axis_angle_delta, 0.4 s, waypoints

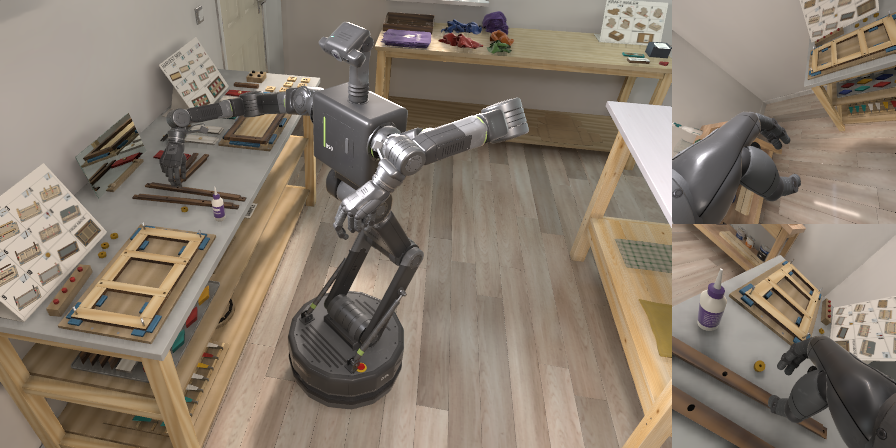R 435 -466 105, 0 0 -100, 74 68 0, 38, tips 15 20 124, 23 73 125, 7 73 125, -10 40 66, -21 39 59. L 331 394 362, 0 -1 -100, -95 30 0, 46, tips 15 -16 124, 24 -77 125, 6 -77 125, -10 -40 66, -22 -39 60. Base. Camera 967 1093 1119, -50 -61 -62, -78 63 1

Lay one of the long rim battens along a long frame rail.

right position: -0.2 -0.3 -1.9; rotation: 0.19 0.98 -0.04 0.3; gripper: 3.8; thumb: 0.0 0.0 0.0; index: 0.0 0.0 0.0; middle: 0.0 0.0 0.0; ring: 0.0 0.0 0.0; little: 0.0 0.0 -0.1
left position: 0.1 0.0 0.0; rotation: 0.95 0.28 0.16 0.1; gripper: 4.6; thumb: 0.0 0.0 0.0; index: 0.0 0.1 0.0; middle: 0.0 0.0 0.0; ring: 0.0 0.0 0.0; little: 0.0 0.0 -0.1
base: 0.0 0.0 0.0
